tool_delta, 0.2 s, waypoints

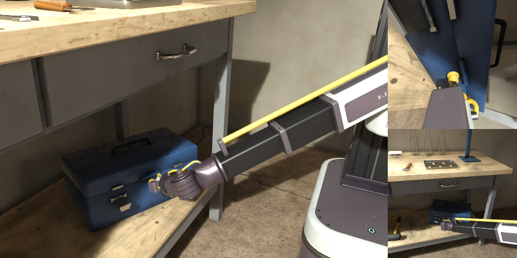R -121 573 896, -56 43 71, -27 -90 34, 40. Camera 682, 1 40 92, 100 -2 0

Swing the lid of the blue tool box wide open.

R500512507499500500500
